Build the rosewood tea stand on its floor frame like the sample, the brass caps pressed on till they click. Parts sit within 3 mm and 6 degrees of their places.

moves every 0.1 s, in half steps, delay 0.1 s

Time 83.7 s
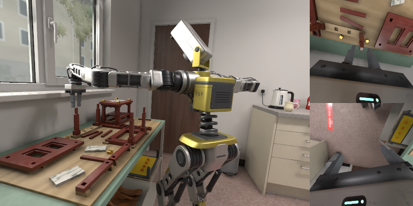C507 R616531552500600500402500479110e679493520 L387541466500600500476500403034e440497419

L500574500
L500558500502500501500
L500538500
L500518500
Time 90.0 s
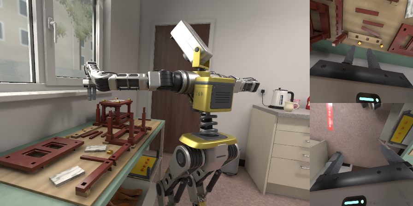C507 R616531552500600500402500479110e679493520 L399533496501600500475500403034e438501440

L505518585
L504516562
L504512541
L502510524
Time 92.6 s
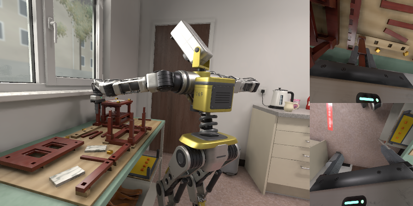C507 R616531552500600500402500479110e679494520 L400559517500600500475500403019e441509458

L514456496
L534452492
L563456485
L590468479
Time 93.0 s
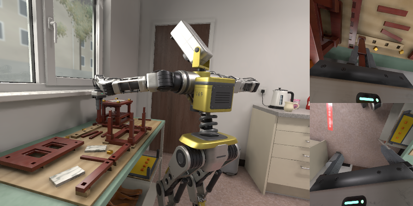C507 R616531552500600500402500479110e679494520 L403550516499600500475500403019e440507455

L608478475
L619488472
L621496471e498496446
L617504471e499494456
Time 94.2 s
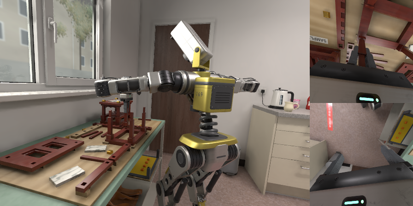C507 R616531552500600500402500479110e679494521 L454552503500600500476500403019e439508433

L500500500
hold
L500502500
L500508500
L499512502500502500500
L499512502
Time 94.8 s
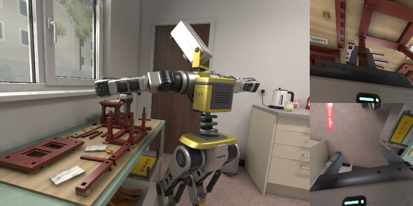C507 R616531552500600500402500479110e679494520 L454553503500600500476500403019e439508433

L500512500
L500514500
L500514500
L500510500
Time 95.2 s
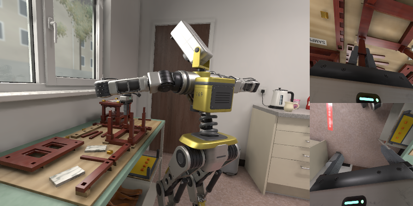C507 R616531552500600500402500479110e679494520 L454556503500600500475500403019e439509433

L500506500
hold
hold
L500502500500500500529
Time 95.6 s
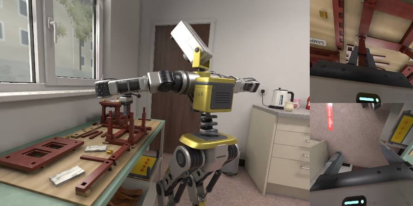C507 R616531552500600500402500479110e679494520 L454558503500600500475500403019e439509433

hold
hold
hold
L500490500
L500476500
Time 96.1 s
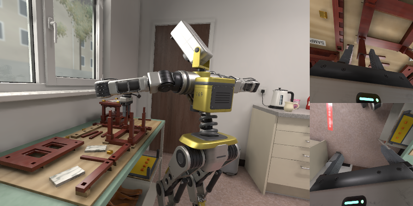C507 R616531552500600500402500479110e679494520 L454558503500600500475500403048e439510433

L500454500
L499430502
L506410506500512500500
L515398515500530500500e495476538
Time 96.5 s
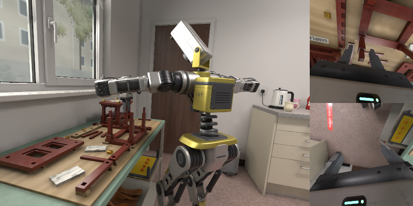C507 R616531552500600500402500479110e679494520 L454549503500600500475500403048e439508434

L523406524500548500500e495462550
L530428533500564500500e497454551
L535452536498574499500e499452547
Re501498498 L537468537500578500500e502450542
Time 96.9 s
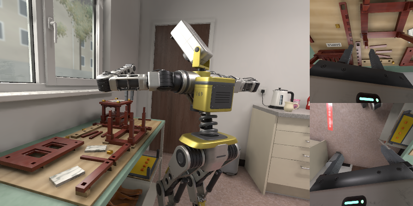C507 R616531552500600500402500479110e679493520 L459529508500600500445500417048e438501443

L537478537500580500500e505460540
L536484538500580500500e508468543
L536488538500578500500e510476544
L536492538500578500500e511478543
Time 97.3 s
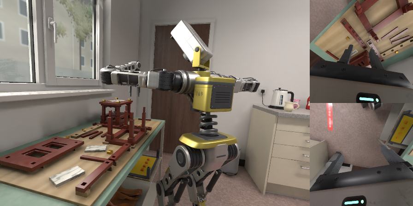C507 R616531552500600500402500479110e679494520 L467524515500600500408500461048e439492453

L537494537500580500500e512480541
L536498538500580500500e513484542
L536502538500580500500
L536502538500578500500
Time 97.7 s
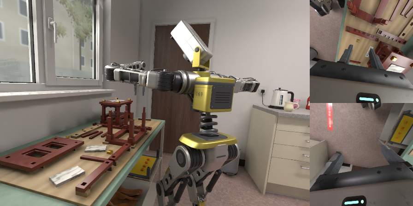C507 R616531552500600500402500479110e679494520 L474523523500600500402500518048e442487462

L537504537501578498500
L537506537501580498500
L536508538500580500500
L536510538502578501500e522500539
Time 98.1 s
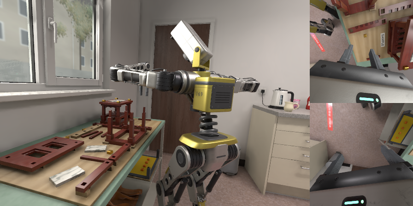C507 R616531552500600500402500479110e679494520 L482523531500600500428500569048e446488472

L537512537500578500500e522498538
L537512537500580500500
L536514538500580500500
L536516538502580501500
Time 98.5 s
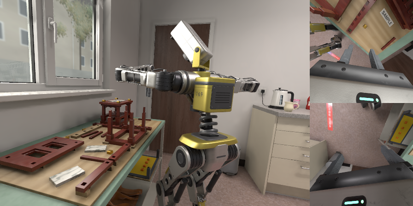C507 R616531552500600500402500479110e679494520 L490526539500600500478500598048e451488481

L533518535500574500500
L531518531500566500500
L523516524501554498500
L516514516503536499500
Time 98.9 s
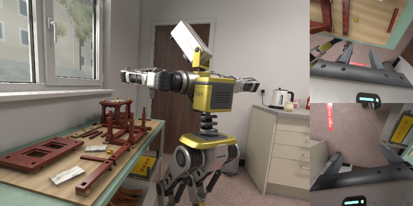C507 R616531552500600500402500479110e679494520 L498529547500600499532501595048e458491489

L509510509502520501500
L503506504500508500500
hold
L500500500
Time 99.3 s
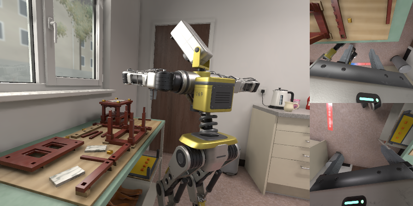C507 R616531552500600500402500479110e679494520 L500532549500600500549500587048e459492491

hold
B500500504
B500500517
L498500499 B500500535
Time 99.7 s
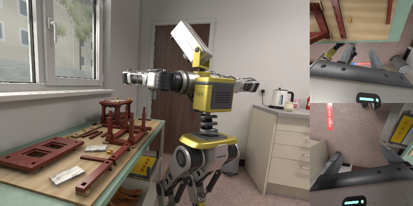C507 R615531553500600500402500478110e678494521 L499532548500600500548500588048e459492491

R497500501 L497500498 B500500552
B500500561
B500500564
R498500499 B500500561
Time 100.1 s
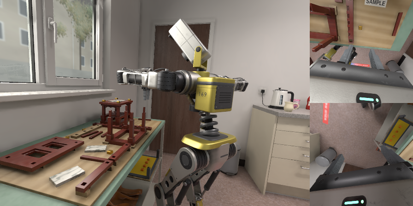C507 R599531559500600500407500463110e667494535 L484532536500600500534500594048e454492475

B500500551
R500500500 B500500536
B500500517
R504500500 L502500501
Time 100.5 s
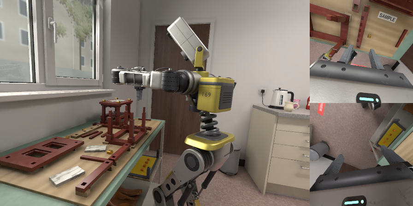C507 R583531562500600500413500451110e653494550 L473532524500600500521500598048e452492458

L503500502
L502500501
hold
hold
hold
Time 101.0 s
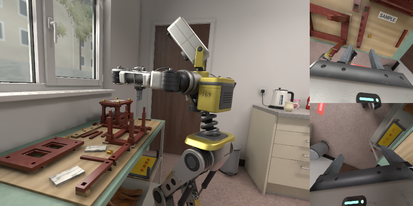C507 R584531562500600500413500451110e653494550 L474532524500600500521500598048e452492457

L500496500
hold
L500504500
L500518500
L500544500
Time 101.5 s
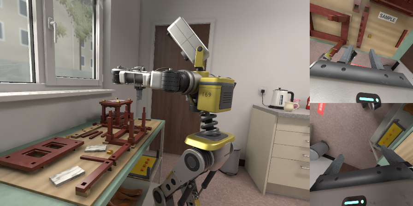C507 R584531562500600500413500451110e653494550 L474532524500600500521500598048e452493457

L500568500
L498594499
L498614499
L498622499
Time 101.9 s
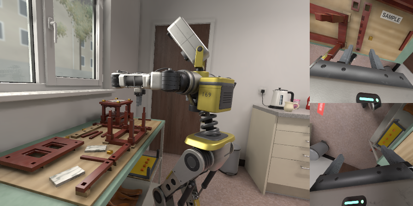C507 R584531562500600500413500451110e653494550 L474545524500600500521500598048e451499456

L500618500e505548496
L500602500
L500582500
L498556499
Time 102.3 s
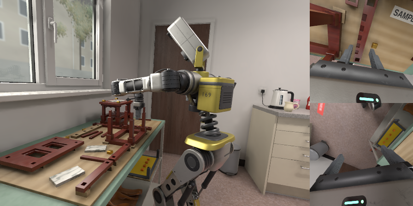C507 R584531562500600500413500451110e653494550 L473570524500600500521500598048e452510456

L500536500
L500518500
hold
hold
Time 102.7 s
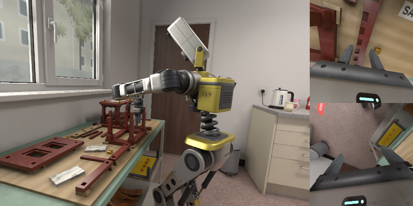C507 R584531562500600500413500451110e653494550 L473579524500600500521500598048e453514455

hold
L502508501
L502520501
L502530501
L500530500
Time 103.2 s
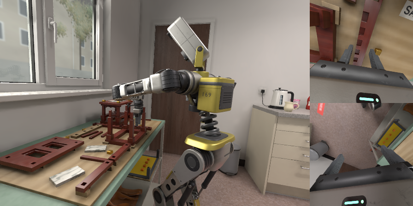C507 R584531562500600500413500451110e653494550 L473582524500600500521500598048e454516456

L500522500
L500514500
L500508500
hold
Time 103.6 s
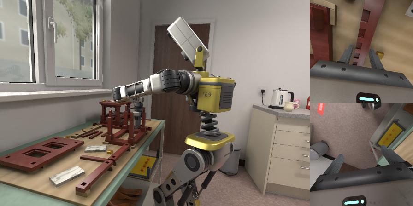C507 R584531562500600500413500451110e653494550 L473586524500600500521500598048e455518456

hold
hold
L500498500500500500460
L500498500500500500460
L500500500500498500460
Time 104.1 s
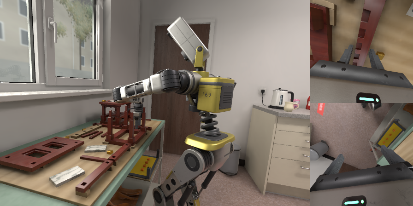C507 R584531562500600500413500451110e653494550 L473586524500600500521500598040e455518456

hold
L500492500500500500500
L500478500
L499456502
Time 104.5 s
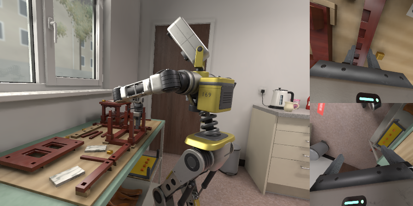C507 R584531562500600500413500451110e653494550 L473586524500600500520500598034e455518456

L500434500
L496410500500496500500
L489390499500490500500e486444497
L476382494500478500500
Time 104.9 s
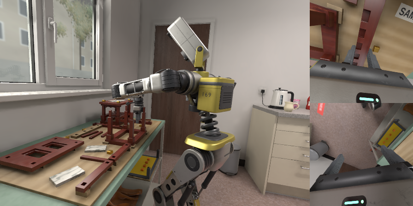C507 R584531562500600500413500451110e653494550 L473572524500600500519500598034e453512455

L464382487498464499500
L454388476498450499500
L446396465500436500500
L444408453500428500500
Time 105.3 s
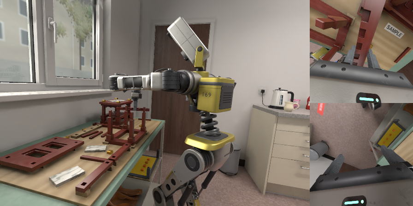C507 R584531562500600500413500451110e653494550 L466547522500600500494500600034e449500452

L448420441499426502500e484462447
L454434431497424501500e484464434
L462448420498424499500e486462426
L470462410500424500500e489474414
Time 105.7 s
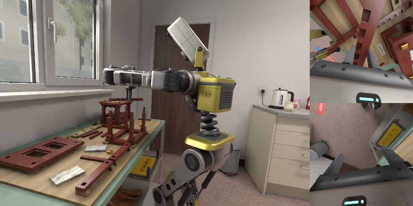C507 R584531562500600500413500451110e653494550 L455530510500600500443500582034e445492440

L478476403500426500500e494486405
L485496407498434499500e499500412
L492516420498448499500e503510421
L495534442500464500500e505516438
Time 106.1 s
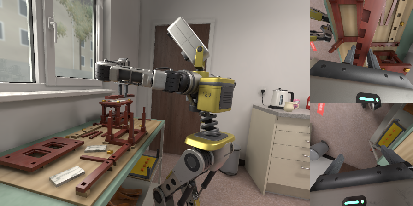C507 R584531562500600500413500451110e653494550 L449525490500600500409500542034e444489421

L498550467500480500500e505516459
L501550487498492499500
L500540496
L500524500
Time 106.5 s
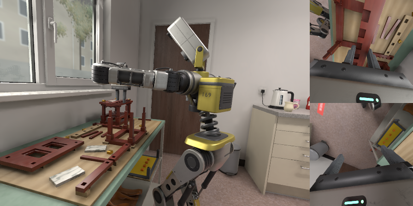C507 R584531562500600500413500451110e653494550 L449534481500600500403500525034e444492411

L500512500500500500500
hold
hold
L500498500
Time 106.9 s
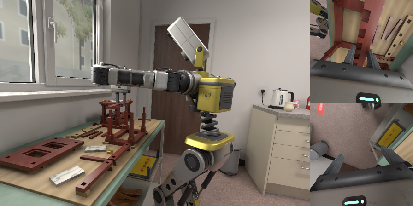C507 R584531562500600500413500451110e653494550 L449537481500600500403500525034e444493410

L500504500
L500516500
L500532500
L500542500
L500540500
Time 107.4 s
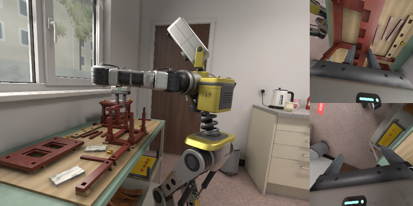C507 R584531562500600500413500451110e653494550 L449541481500600500403500525034e444495410

L500530500
L500522500
L500516500
L500520500
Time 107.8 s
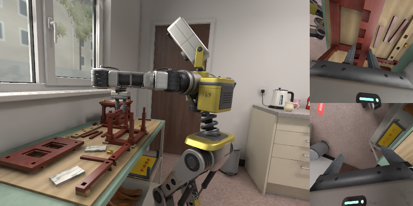C507 R584531562500600500413500451110e653494550 L449548481500600500403500525034e444497410

L500534500
L500550500
L500560500
L500566500
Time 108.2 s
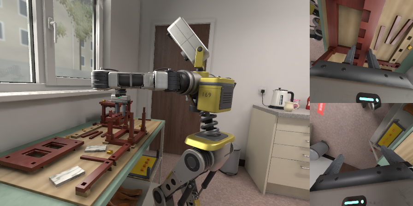C507 R584531562500600500413500451110e653494550 L449555481500600500403500525034e444499410

L500566500
L500558500
L500546500
L500530500
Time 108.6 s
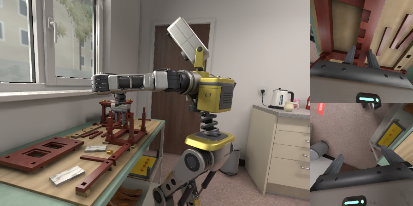C507 R584531562500600500413500451110e653494550 L449569481500600500403500525034e445504410

L500516500
L500508500
hold
hold
